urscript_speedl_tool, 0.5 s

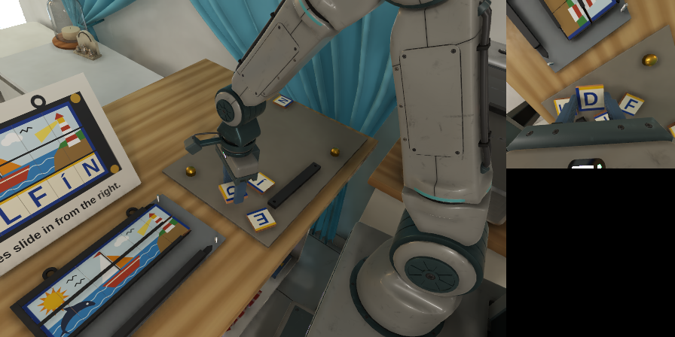R 7 561 511, -1 100 1, -42 -1 91, 49. Camera 626, 6 70 72, 100 -9 0

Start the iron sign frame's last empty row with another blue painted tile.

speedl(in_tool([0.052, -0.038, 0.017, 0.01, -0.01, 1.62]), a=5)
rq_move(165)
